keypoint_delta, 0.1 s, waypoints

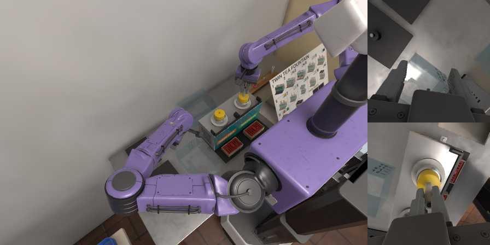R 197 739 642, 1 100 0, 91 -1 -41, 13. L -136 820 439, -22 97 11, 43 0 90, 70. Base. Camera 1004, -11 83 54, 99 13 0

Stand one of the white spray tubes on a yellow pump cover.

R501500500488500505507501497 L500499501500501500501501500 B500500500
